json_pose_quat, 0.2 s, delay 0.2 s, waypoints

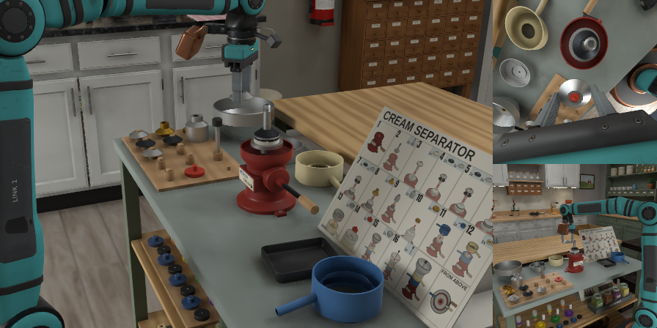R 584 302 254, -1 0 -100, -53 -85 0, 57. Base. Camera 255 -1056 646, 22 90 -38, 97 -24 0
{"arm": {"position": [0.584, 0.302, 0.254], "rotation": [0.001, -0.961, 0.275, 0.004], "gripper": 0.057}, "base": [0.000, 0.000, 0.000]}

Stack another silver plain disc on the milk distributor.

{"arm": {"position": [0.625, 0.230, 0.273], "rotation": [-0.001, -0.961, 0.276, 0.000], "gripper": 0.047}, "base": [0.001, 0.001, 0.000]}
